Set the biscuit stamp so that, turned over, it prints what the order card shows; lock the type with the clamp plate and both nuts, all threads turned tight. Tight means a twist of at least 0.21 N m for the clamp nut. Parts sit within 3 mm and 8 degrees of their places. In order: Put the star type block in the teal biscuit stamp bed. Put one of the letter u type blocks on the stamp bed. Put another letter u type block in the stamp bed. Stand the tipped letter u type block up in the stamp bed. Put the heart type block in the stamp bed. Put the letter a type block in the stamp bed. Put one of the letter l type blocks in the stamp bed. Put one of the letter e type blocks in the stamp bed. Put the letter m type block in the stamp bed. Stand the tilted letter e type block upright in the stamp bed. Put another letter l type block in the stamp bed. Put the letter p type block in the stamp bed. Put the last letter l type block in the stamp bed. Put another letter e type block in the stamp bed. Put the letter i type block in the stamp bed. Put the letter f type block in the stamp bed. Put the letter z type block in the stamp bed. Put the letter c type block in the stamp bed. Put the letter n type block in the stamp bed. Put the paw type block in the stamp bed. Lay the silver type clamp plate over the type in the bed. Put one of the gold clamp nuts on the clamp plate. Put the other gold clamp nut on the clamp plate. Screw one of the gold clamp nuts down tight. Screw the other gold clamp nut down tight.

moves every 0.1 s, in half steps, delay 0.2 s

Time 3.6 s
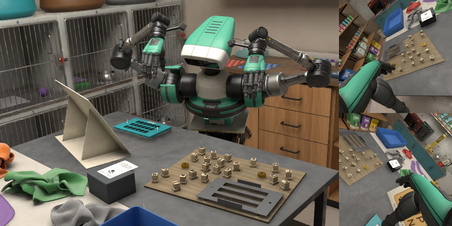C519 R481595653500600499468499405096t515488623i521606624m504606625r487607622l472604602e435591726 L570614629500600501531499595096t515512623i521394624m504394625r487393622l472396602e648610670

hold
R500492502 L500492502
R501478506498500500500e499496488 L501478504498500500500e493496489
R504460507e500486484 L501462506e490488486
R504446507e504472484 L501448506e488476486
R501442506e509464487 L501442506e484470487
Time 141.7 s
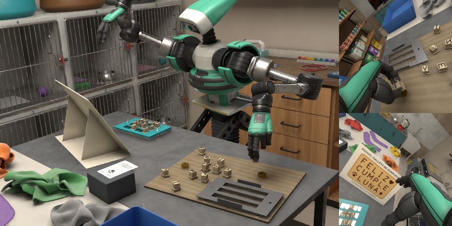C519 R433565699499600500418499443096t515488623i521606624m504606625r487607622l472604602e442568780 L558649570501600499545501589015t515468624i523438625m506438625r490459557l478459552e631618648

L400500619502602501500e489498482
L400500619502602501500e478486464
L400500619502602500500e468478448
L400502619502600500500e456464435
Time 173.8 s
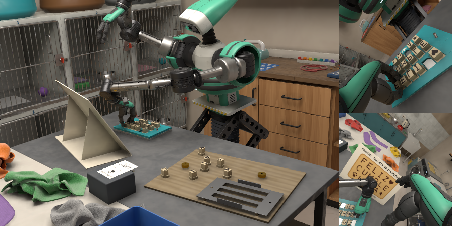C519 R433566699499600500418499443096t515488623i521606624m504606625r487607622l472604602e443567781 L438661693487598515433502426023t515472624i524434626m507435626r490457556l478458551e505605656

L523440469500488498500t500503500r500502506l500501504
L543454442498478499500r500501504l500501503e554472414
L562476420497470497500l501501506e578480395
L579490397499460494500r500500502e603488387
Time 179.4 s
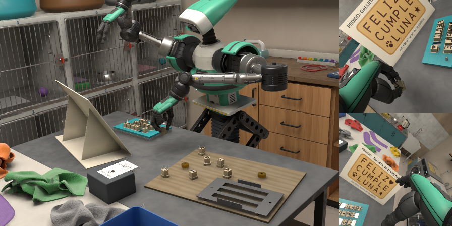C519 R433566699499600500418499443096t515488623i521606624m504606625r487607622l472604602e443567781 L480650642501600500596499526015t515468624i524438625m506438625r490459556l478459551e581597614

L423508617500442502500e302490532
L427512610500446502500e316496554
L435514601500452502500e340506568
L452516576500464500500e384510563
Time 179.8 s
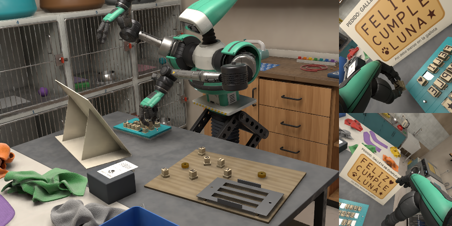C519 R433566699499600500418499443096t515488623i521606624m504606625r487607622l472604602e443567781 L465651665500600500579500562015t515468624i524438625m506438625r490457556l478458551e544596619

L468516554500476500500e426510548
L484510527500486500500
hold
L500500500500500502500
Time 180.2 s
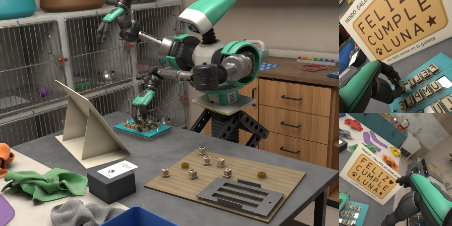C519 R433566699499600500418499443096t515488623i521606624m504606625r487607622l472604602e443567781 L457654677500600499565500576015t515468624i524438625m506438625r490457556l478458551e526597630

hold
hold
L504510499499496504500
L506520499500492506500
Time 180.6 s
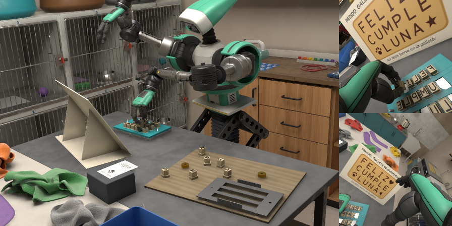C519 R433566699499600500418499443096t515488623i521606624m504606625r487607622l472604602e443567781 L457655677500600500565501576015t515468624i524438625m506438625r490457556l478458551e526598630

L506526499499494504500
L501524498
L500522500
L500518500t500485495i498509497
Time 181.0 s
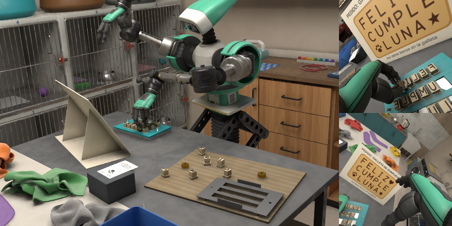C519 R433566699499600500418499443096t515488623i521606624m504606625r487607622l472604602e443567781 L458658677497600499562503578015t515468624i524438625m506438625r490457556l478458551e526599630

L500510502
hold
hold
hold
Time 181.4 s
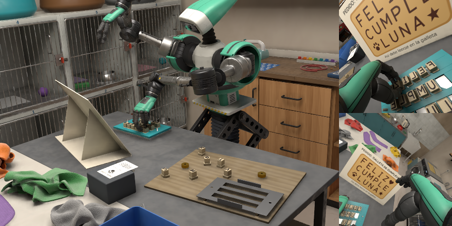C519 R433566699499600500418499443096t515488623i521606624m504606625r487607622l472604602e443567781 L458662677497600499562503578015t514468624i523438625m506438625r490457556l478458551e526601630

hold
hold
L502500500
hold
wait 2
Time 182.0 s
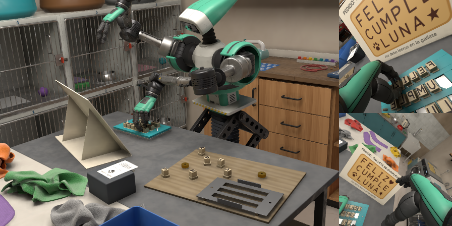C519 R433566699499600500418499443096t515488623i521606624m504606625r487607622l472604602e443567781 L458662677497600499562503578015t514468624i523438625m506438625r490457556l478458551e526601630

L502502501t500493498i500504499m500504499
L502504501t500501500i500501500m500501500
Li500499500m500499500
L500502502500502500500t500501500i500498500m500498500
L500500502t500502500i500498500m500498500
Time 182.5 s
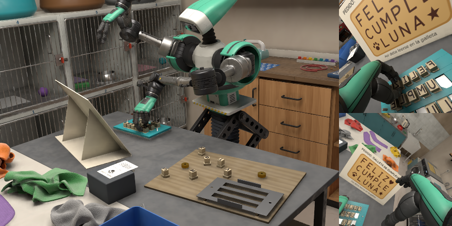C519 R433566699499600500418499443096t515488623i521606624m504606625r487607622l472604602e443567781 L458662677497600499562503578017t515469624i523437626m506437626r490457556l478458551e526602630

L500496500500498500500t500503500i500498500m500498500
L502482500t500504500i499498500m500498500
L501466498
L504448483500496500500t500504500i500496500m500496500r500500503l500501503e512472491
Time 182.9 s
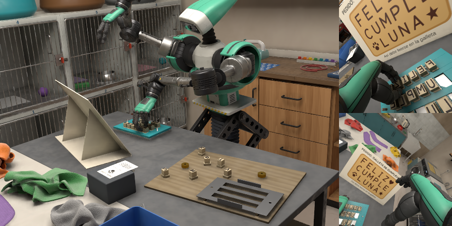C519 R433566699499600500418499443096t515488623i521606624m504606625r487607622l472604602e443567781 L458662677497600499562503578021t515471624i523435626m506434626r490457556l478458551e526601630

L509440463500488500500r500501504e523466484
L517452431500478500500r500502507l501502506e539476474
L525474405500470500500l500501503e553490466
L533490378500460498500r500500504e563498463
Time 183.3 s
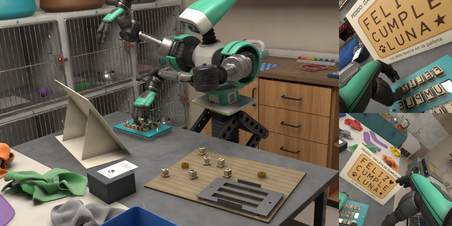C519 R433566699499600500418499443096t515488623i521606624m504606625r487607622l472604602e443567781 L459652672497600499558503582029t515475624i523431626m506431626r490458559l478459553e530596626

L537492362500456498500r500500502l500500502e571498463
L539496356501454498500r500500502e574500467
L539500356502454500500e568502474
L537500356500452500500r500500502l501500502e559502481
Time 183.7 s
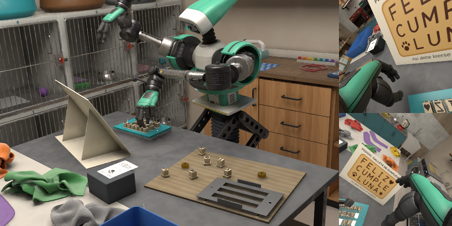C519 R433566699499600500418499443096t515488623i521606624m504606625r487607622l472604602e443568781 L466650647498600498533502594030t515475624i523431626m506430626r490459564l478460557e544596619

L537504356500452498500e550504485
L539506356500452498500e541506490
L539506354500454498500l500501501e533502493
L539508356500454500500
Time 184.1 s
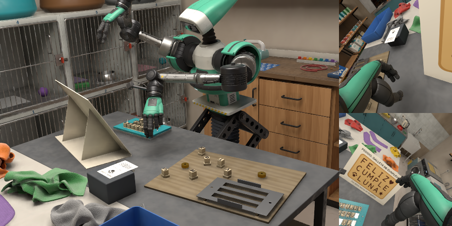C519 R433566699499600500418499443096t515488623i521606624m504606625r487607622l472604602e443568781 L473650618499600499501501600030t515475624i523431626m506430626r490459566l479460559e555597615

L538512358500454500500
L534514367500456500500
L529516381500462500500
L522518410500472500500
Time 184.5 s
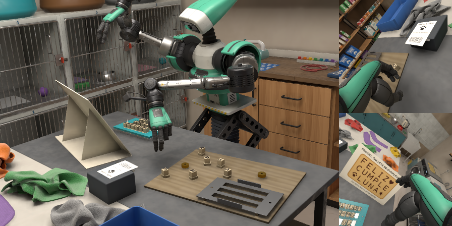C519 R433566699499600500418499443096t515488623i521606624m504606625r487607622l472604602e443567781 L481652589500600500469500595030t515475624i523431626m506430626r490459566l479461560e558598615

L515518438500480500500
L507510469498490500500e488498501
hold
hold
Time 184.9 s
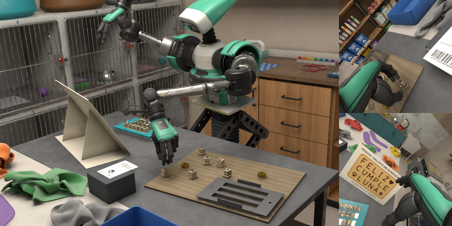C519 R433566699499600500418499443096t515488623i521606624m504606625r487607622l472604602e443567781 L486656572500600501451499587030t515475624i523431626m506430626r490459566l479461560e556600615

hold
hold
L504520499
L506538499500498500500t500499501i501501500m500502500
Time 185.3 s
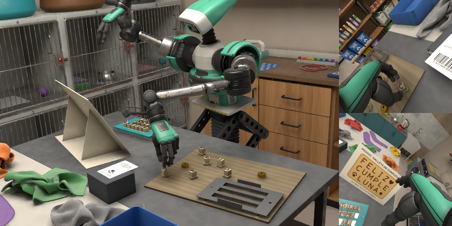C519 R433565699499600500418499443096t515488623i521606624m504606625r487607622l472604602e443567781 L486656571500600500451500587030t515475624i523431626m506430626r490459566l479461560e556599615

L506544499t501497500i500503500m500503499r500500499l500500499
L502532500t501499501i500503500r500501500
L500520502t500495500i500506500m500506500
Lt500495500i500506500m500504500
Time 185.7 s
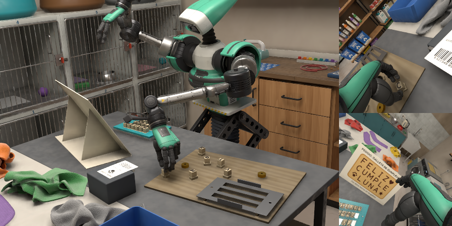C519 R433566699499600500418499443096t515488623i521606624m504606625r487607622l472604602e443567781 L487662571500600500450500587027t515474624i524432626m506432625r490459566l478461559e556602615

Lt500494500i500506500m500505500l501500501
L500498500t500495500i500505500m500505500
Lt500500499i500501500m500505500
Lt501493498i499504499m500502499r500500499l500499499
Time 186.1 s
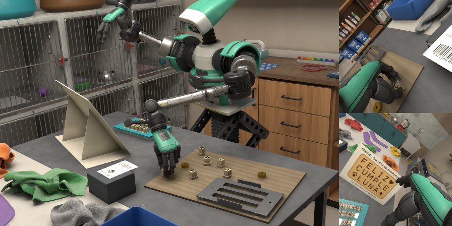C519 R433566699499600500418499443096t515488623i521606624m504606625r487607622l472604602e443567781 L487664571500600500450500587018t515470625i524438626m506437625r490460566l479461559e556603615

Lt501486495i499506497m500504497r500500497l500500498
L500496500t502480494i499509497m500506497l500500497
L500484500m500507497r500500497l501500497
L500468502500502500500t502483495r500500497
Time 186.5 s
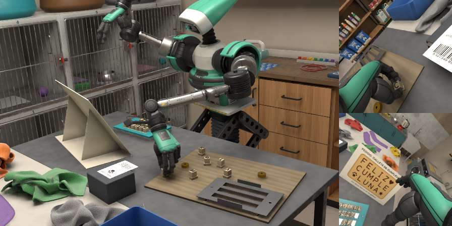C519 R433566699499600500418499443096t515488623i521606624m504606625r487607622l472604602e443567781 L487664571500600500450500587016t515470624i523439626m506438625r490460565l479461559e555603615

L497442513500512500500r500500497l501499497
L491426529500528500500r500500497
L483440554498552500500e544472493
L476470576500572500500i498509497r500500497l500500498e556480494
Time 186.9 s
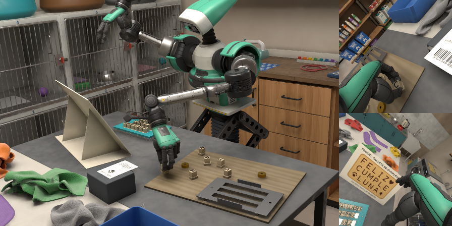C519 R433566699499600500418499443096t515488623i521606624m504606625r487607622l472604602e443567781 L486656573500600500455500589015t515468624i524439626m507438625r491460561l479460555e558599615

L469490597500592500500
L464492608500604500500
L463494615500612500500r499499498l500499499
L464496617502612500500e546500501
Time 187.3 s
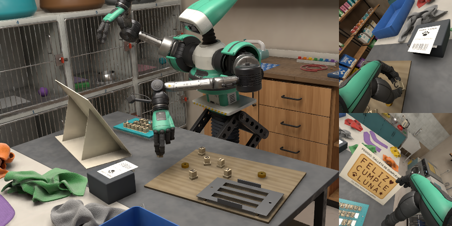C519 R433565699499600500418499443096t515488623i521606624m504606625r487607622l472604602e443567781 L481650589500600500507500600015t515468624i524439626m507438625r491460558l479460553e570597614

L464498617502612500500e533498502
L461498615500612500500r500498499l500499499e521496501
L461498615500614502500
L461500615502614501500
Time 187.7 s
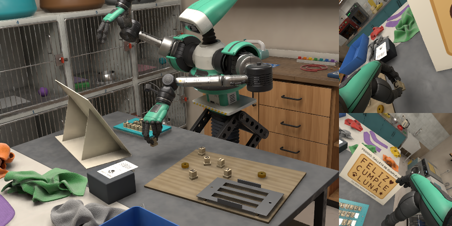C519 R433565699499600500418499443096t515488623i521606624m504606625r487607622l472604602e443567781 L473649612501600499575500566015t515468624i524439626m507438625r490460557l479459552e576597614

L461500613502612500500
L459502614502612500500
L459500614502612501500
L460502616502612501500e407514509
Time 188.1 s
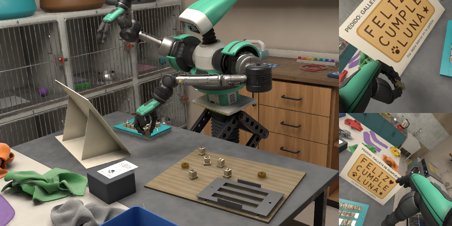C519 R433566699499600500418499443096t515488623i521606624m504606625r487607622l472604602e443567781 L466649635501600499600499494015t515468624i524439626m507438625r490458556l478458551e570598614

L460504616502612500500e389518518
L460504616502612500500e374522532
L460506616502612500500e364526549
L460504616502612501500e359520569
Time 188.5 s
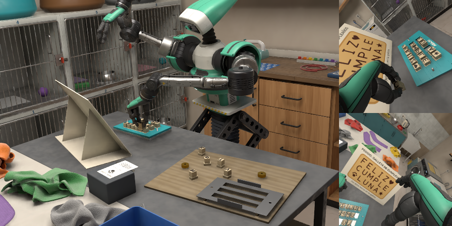C519 R433566699499600500418499443096t515488623i521606624m504606625r487607622l472604602e443568781 L458650658501600499567499426015t515468624i524439626m507438625r490458556l478458551e549602617

L462508617502612500500e357516593
L463508615500610502500t503484495m499508496r500499499e360508613
L466510608500604502500e378502626
L471514596500592502500e394498635
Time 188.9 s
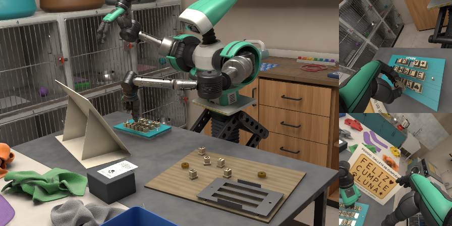C519 R433566699499600500418499443096t515488623i521606624m504606625r487607622l472604602e443567781 L450651681501600500495500400015t515468624i524439626m507438625r490458556l478458551e520604635

L476512574498570500500
L484512552498550500500
L492510525498526500500
hold
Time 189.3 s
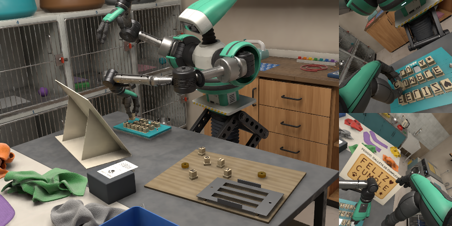C519 R433566699499600500418499443096t515488623i521606624m504606625r487607622l472604602e443567781 L445654699501600500441500419015t516469624i524439626m506438625r490457556l478458551e504604659

L500500498500500502500
hold
hold
L500500500
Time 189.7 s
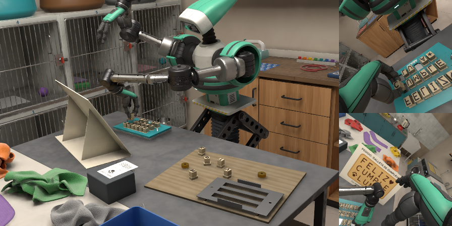C519 R433566699499600500418499443096t515488623i521606624m504606625r487607622l472604602e443567781 L444655701500600500435500424015t516469624i524439626m506438625r490457556l478458551e503604661

L500506498500498498500
L501516498501496496500
L501522498503494495500
L500524500t501484495m500507497
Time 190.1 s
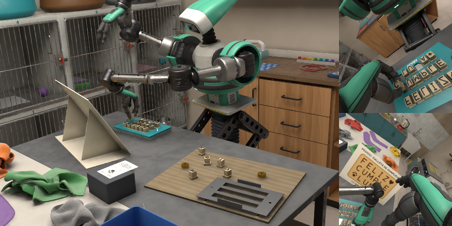C519 R433566699499600500418499443096t515488623i521606624m504606625r487607622l472604602e443567781 L444655701501600500436500423015t516469624i524439626m506438625r490457556l478458551e503605661

L500522500
L500520502
L500514500
hold
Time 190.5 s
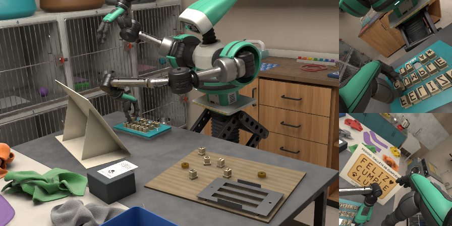C519 R433566699499600500418499443096t515488623i521606624m504606625r487607622l472604602e443567781 L444660701503600501437503422015t515469624i524439626m507438625r490457556l478458551e503608662

hold
L500500500
hold
hold
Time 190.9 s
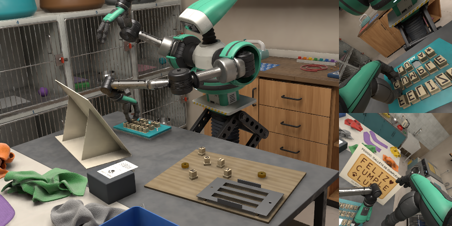C519 R433566699499600500418499443096t515488623i521606624m504606625r487607622l472604602e443567781 L444662701502600501437503422015t515468624i524439626m507438625r490457556l478458551e503608662

hold
L500502500t501492498i499505499m500504499
L500504500t500499500i500501500m500501500
L500504500500502500500t500501500i500499500m500499500
Lt500502500i500498500m500498500
Lt500502500i500498500
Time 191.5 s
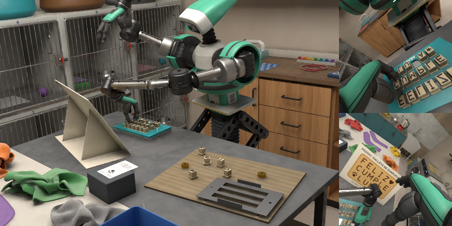C519 R433566699499600500418499443096t515488623i521606624m504606625r487607622l472604602e443567781 L444662701502600501437503422017t515470625i524438626m507437625r490457556l478458551e503609662

L500496498t500503500i500497500m500497500
L500482500500498500500t500504500
L501466498
L509450485500490500500t500505500i500495500m500497500r500501502l500501501
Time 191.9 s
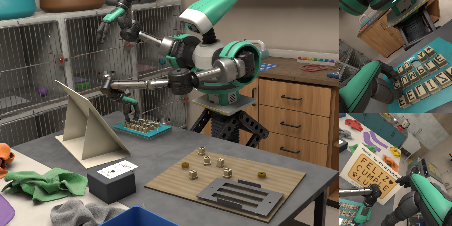C519 R433566699499600500418499443096t515488623i521606624m504606625r487607622l472604602e443567781 L444661701502600501437503422023t515472624i524435626m507434625r490457556l478458551e503608662

L518442466500480500500t500503500i500496499m500497500r500502506l501502505e525474436
L532454438500462500500r500501504l500501504e552482398
L545474412500448500500r500502504l500501503e579494374
L556490389500434500500r500501505l500500502e612506364
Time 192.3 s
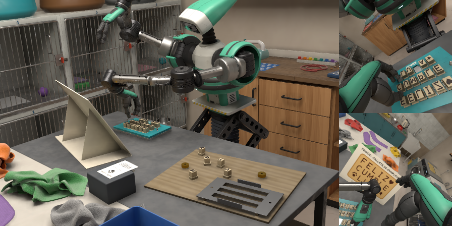C519 R433566699499600500418499443096t515488623i521606624m504606625r487607622l472604602e443567781 L447651694502600501448502414030t515476624i524431625m507431625r490459560l479460555e508604650

L563494376500424500500e632504371
L568494371502420500500l500500502e647500390
L568496369502420500500r500500502l500500502e653500413
L568496369500420500500e655496435
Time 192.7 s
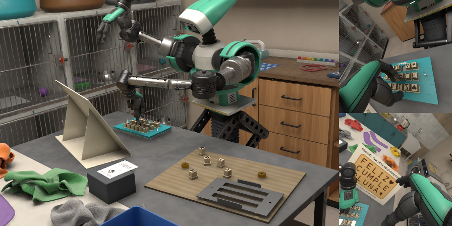C519 R433566699499600500418499443096t515488623i521606624m504606625r487607622l472604602e443568781 L459650671501600501496502400031t515476624i524430625m507431625r490460565l478460557e533605624

L568500369500420498500l501501502e652492455
L566500370500422498500e641490472
L566500370500422498500e637490487
L566502370498420500500e628490500
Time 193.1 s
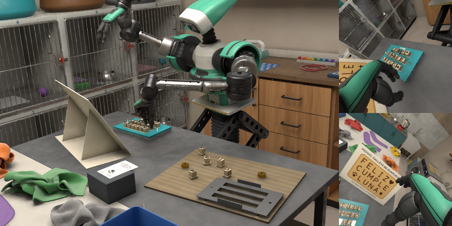C519 R433566699499600500418499443096t515488623i521606624m504606625r487607622l472604602e443567781 L472649644500600502550501413031t515476624i524430625m507431625r490460566l479461559e564603614

L566502370498420500500
L566504370500420498500
L566504370500422498500
L566504370498422499500
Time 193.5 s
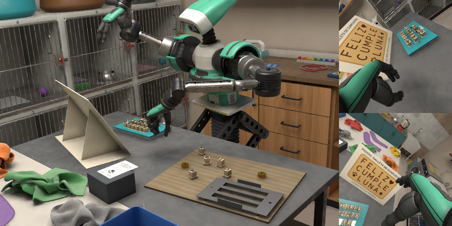C519 R433565699499600500418499443096t515488623i521606624m504606625r487607622l472604602e443567781 L485650618500600501588501453031t515476624i524430625m507431625r490460566l479461559e588602615

L564506372498420499500
L564508372500420500500
L564510372500422500500
L560510379498426499500
